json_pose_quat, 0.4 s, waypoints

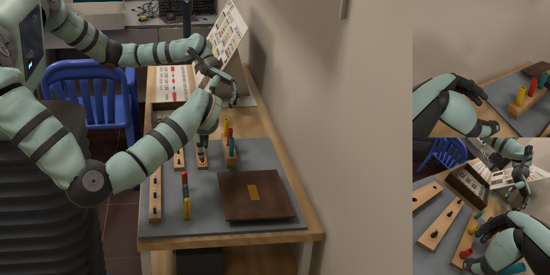R 476 -61 60, 1 9 -100, 18 98 9, 36, tips 12 15 105, 20 64 105, 5 63 106. L 553 144 93, -19 -69 -70, -96 26 0, 36, tips 12 -15 104, 20 -63 105, 5 -64 105. Base. Camera 392 -1082 661, 8 87 -48, 100 -9 0
{"right": {"position": [0.476, -0.061, 0.060], "rotation": [0.003, 0.092, 0.995, 0.044], "gripper": 0.036, "thumb": [0.012, 0.015, 0.105], "index": [0.020, 0.064, 0.105], "middle": [0.005, 0.063, 0.106]}, "left": {"position": [0.553, 0.144, 0.093], "rotation": [0.306, 0.559, -0.734, 0.235], "gripper": 0.036, "thumb": [0.012, -0.015, 0.104], "index": [0.020, -0.063, 0.105], "middle": [0.005, -0.064, 0.105]}, "base": [0.000, 0.000, 0.000]}

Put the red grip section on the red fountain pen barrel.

{"right": {"position": [0.477, -0.061, 0.057], "rotation": [0.005, 0.087, 0.995, 0.041], "gripper": 0.030, "thumb": [0.012, 0.021, 0.105], "index": [0.020, 0.059, 0.105], "middle": [0.005, 0.057, 0.106]}, "left": {"thumb": [0.013, -0.015, 0.104], "middle": [0.005, -0.063, 0.105]}}
